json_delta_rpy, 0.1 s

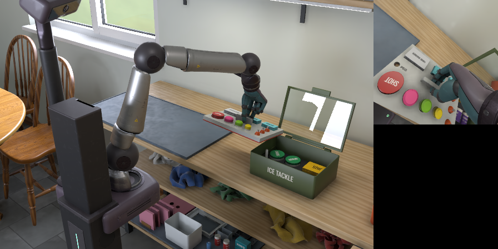R 498 -206 176, -32 5 -95, 95 5 -31, 7, tips 15 36 123, 23 58 125, 6 58 125, -10 43 56, -22 42 51. Base. Camera -731 -1012 879, 67 60 -44, 66 -75 -2

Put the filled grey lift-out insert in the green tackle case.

{"arm": {"position": {"x": 1.7, "y": -28.9, "z": 4.4}, "rotation": {"roll": 0.0, "pitch": 0.0, "yaw": -0.4}, "grip": 0.00}}
